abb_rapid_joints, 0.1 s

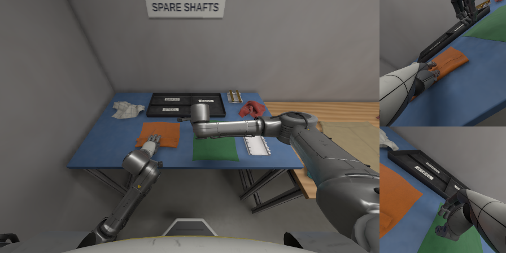R joints 62 35 -80 110 29 -83 93, 627 -26 74, 0 0 -100, 100 -1 0, 26, tips 15 30 134, 25 72 135, 6 72 135, -11 72 132. L joints -4 18 -32 127 -13 -77 36, 488 189 -4, 14 0 -99, -99 0 -14, 39, tips 30 -105 101, 29 -155 105, 5 -166 110, -19 -157 105. Torso joints 833. Base. Head 0 48. Camera 134 0 629, 67 0 -75, 0 -100 0
T_ROB_R: MoveAbsJ [62.1,34.9,-79.5,110.1,28.7,-83.1,93.0], vmax, fine, tool0;
T_ROB_R: g_MoveTo 25.9;
T_ROB_R: Set_thumb [15.1,29.6,134.1];
T_ROB_R: Set_index [24.6,71.7,135.4];
T_ROB_R: Set_middle [6.5,71.8,135.1];
T_ROB_R: Set_ring [-11.0,72.3,131.7];
T_ROB_L: MoveAbsJ [-3.6,18.1,-31.8,127.2,-12.5,-77.1,35.8], vmax, fine, tool0;
T_ROB_L: g_MoveTo 39.4;
T_ROB_L: Set_thumb [30.4,-104.6,101.1];
T_ROB_L: Set_index [29.0,-154.8,104.8];
T_ROB_L: Set_middle [4.6,-165.7,109.8];
T_ROB_L: Set_ring [-18.9,-156.5,105.3];
Set_torso [832.5];
Set_base [0.0,0.0,0.0];
Set_head [0.0,48.0];

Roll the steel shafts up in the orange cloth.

T_ROB_R: g_MoveTo 26.3;
T_ROB_R: Set_thumb [15.4,29.7,134.1];
T_ROB_R: Set_index [24.4,72.3,135.0];
T_ROB_R: Set_middle [6.6,72.3,135.0];
T_ROB_R: Set_ring [-11.0,72.4,131.7];
T_ROB_L: MoveAbsJ [-4.1,18.2,-32.0,129.0,-12.2,-79.1,35.5], vmax, fine, tool0;
T_ROB_L: g_MoveTo 39.1;
T_ROB_L: Set_thumb [30.2,-104.8,101.4];
T_ROB_L: Set_index [29.1,-154.9,104.7];
T_ROB_L: Set_middle [4.9,-165.3,110.2];
T_ROB_L: Set_ring [-18.7,-156.3,105.2];
Set_base [-0.1,0.1,0.0];
